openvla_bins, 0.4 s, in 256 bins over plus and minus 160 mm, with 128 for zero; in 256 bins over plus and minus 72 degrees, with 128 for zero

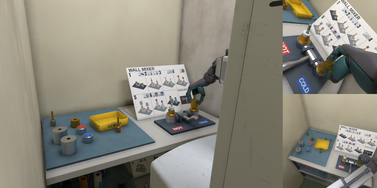R 284 40 1049, -1 96 28, -78 -19 60, 33, tips 14 22 121, 24 69 123, 6 71 122, -8 29 64, -16 31 56. Base. Camera 433, 2 -96 -28

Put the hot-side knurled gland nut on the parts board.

128 127 128 128 127 128 51 127 124 129 128 130 128 128 130 128 128 128 128 128 128 128 128 128 128
